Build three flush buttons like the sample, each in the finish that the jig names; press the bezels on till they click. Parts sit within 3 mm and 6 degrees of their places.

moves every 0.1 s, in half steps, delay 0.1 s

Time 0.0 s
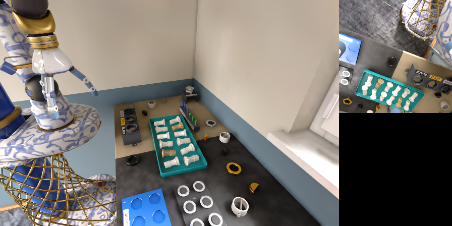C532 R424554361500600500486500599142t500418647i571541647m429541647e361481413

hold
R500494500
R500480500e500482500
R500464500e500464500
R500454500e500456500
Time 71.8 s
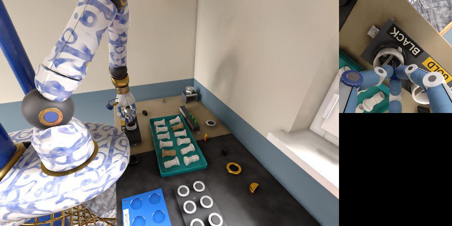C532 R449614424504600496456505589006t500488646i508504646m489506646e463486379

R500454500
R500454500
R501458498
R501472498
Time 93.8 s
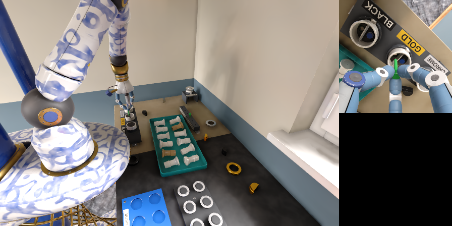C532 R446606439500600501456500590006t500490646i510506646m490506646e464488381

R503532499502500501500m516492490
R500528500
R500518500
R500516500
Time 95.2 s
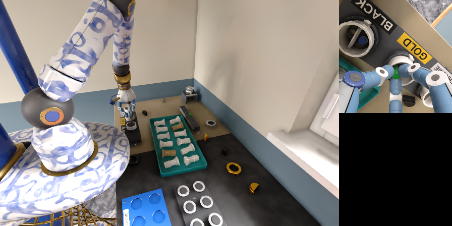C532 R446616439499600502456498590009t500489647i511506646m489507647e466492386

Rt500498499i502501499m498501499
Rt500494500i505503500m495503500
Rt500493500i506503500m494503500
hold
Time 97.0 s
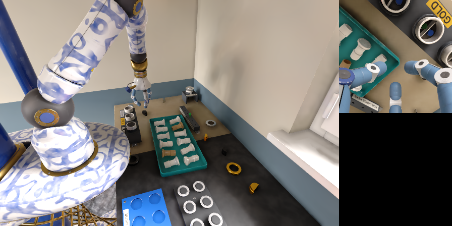C532 R469603443498600502456498590030t500477646i520511646m480511647e475493375

R616500523e539544502
R616500523e537546507
R613500524e532550511
R615504525500500496500e531556519
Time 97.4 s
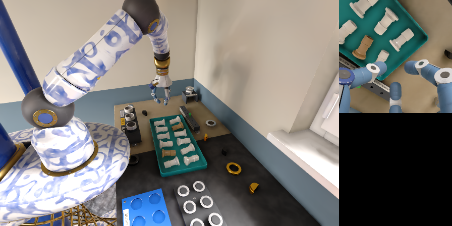C532 R495603448498600501456499590030t500477646i520511646m480511647e484503376

R615512525
R607524522
R595534520
R562544515
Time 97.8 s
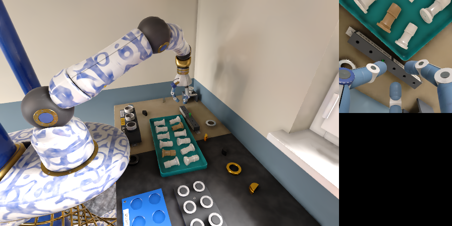C532 R520606453499600500455499590030t500477646i520511646m480511647e490517381

R529548510
R509532504
R504514502
hold
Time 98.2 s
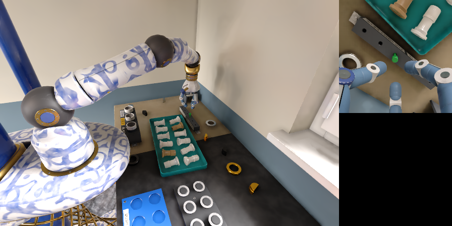C532 R528615455499600500455500589030t500477646i520511646m480511647e492527385

R497502501
hold
hold
R500512500
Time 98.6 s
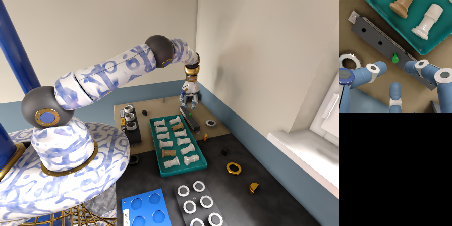C532 R528616455500600500455500590030t500477646i520511646m480511647e492527385

R500526500500502500500
R498538499
R498542499
R500536500
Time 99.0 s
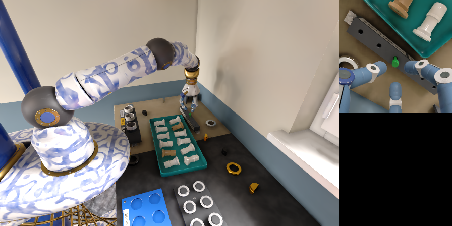C532 R528621455500600500456500590030t500477646i520511646m480511647e492530386

R500528500
R500518500
R500510500
R500504500
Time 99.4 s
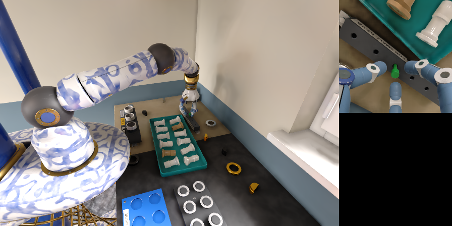C532 R528627454500600500456500590030t500477646i520511646m480511647e493533387

hold
hold
Rt500502500i498499500m503498500
Rt500504500i496498500m505497500
Rt500504500
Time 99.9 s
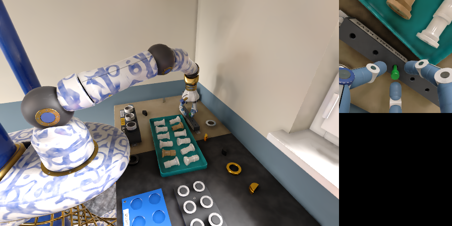C532 R528628455500600500456500590029t500477646i520511646m481511647e493534387

Rt500504500i496498500m505497500
Rt500504500i496498500m505497500
Rt500504500i496498500m505497500
Rt500504500i496498500m505497500
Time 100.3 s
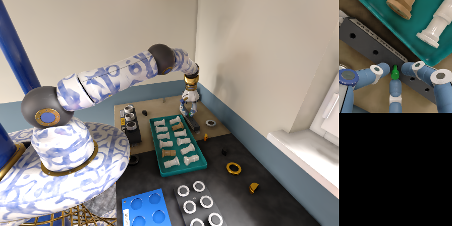C532 R528628455500600500456500590018t500483646i515509646m487508647e493534387

Rt500504500i496498500m505497499
Rt500504500i496498500m505497499
Rt500499500i496497500m501500499
Rt500502499i497498498m505497498
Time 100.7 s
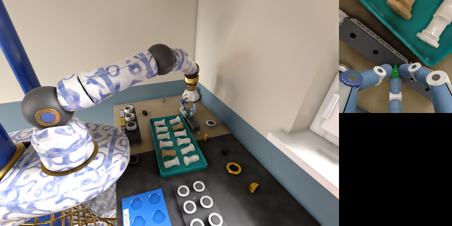C532 R528628455500600500456500590009t500486647i512507647m490506647e493534387

Rt500508496i491495494m511494493
Rt500511495i489494493m513492492
hold
R498496499t500509496
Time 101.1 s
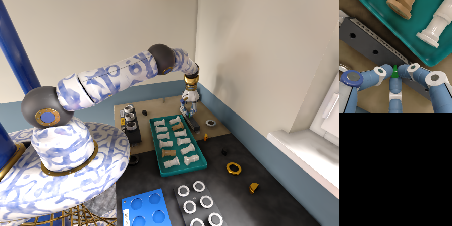C532 R528628455500600500456500590007t500487646i510506646m492505646e493534387

R498484499
R500466500
R500442500e499474488
R495422497
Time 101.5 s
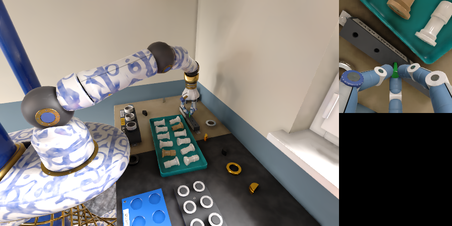C532 R528624455500600500456500590007t500487646i510506646m492505646e492531387

R479408488
R459406480t500510495i488493493m513492492
R432420466t500511494i487492492m514491491
R412444457t500512493i485491490m516490489
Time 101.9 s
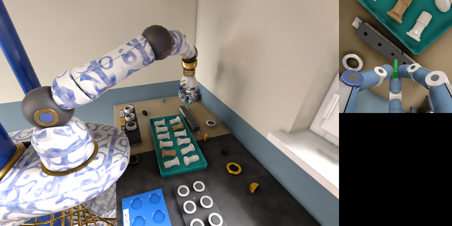C532 R524605453501600501456500590007t500487646i510506646m492505646e491518381

R399466451m515490490
R391482449t500512494e467430455
R392494447i485492491e464440460
R392500447499498502500e460444467
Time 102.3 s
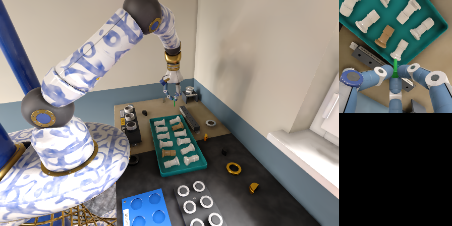C532 R503597443501600501456500590006t500488646i510506646m492505646e483499370

R392502447e457448474
R392502447e452452479
R391504446e449456482
R392508447
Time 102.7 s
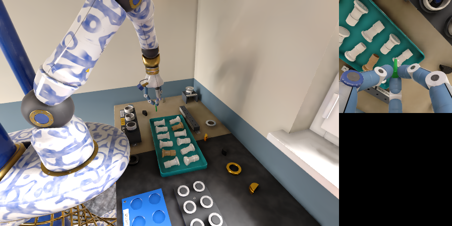C532 R480596432501600501456499590006t500488646i510506646m492505646e473487364

R397512451
R406518456
R428528465
R457534479
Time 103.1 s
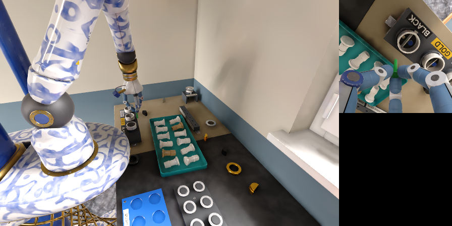C532 R458599421501600501456499590006t500488646i510506646m492505646e461478362

R480526490t500510495i488492493m513491492
R495512497t500509495i490493494m511492493
R500504500t500509496i491494495m510493494
hold
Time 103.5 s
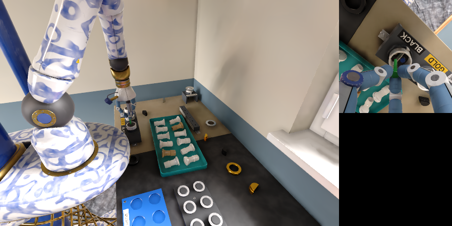C532 R452604418500600501456499590006t500487646i510506646m492505646e460479365

hold
hold
R500512504496500500500
R501526507492500503500
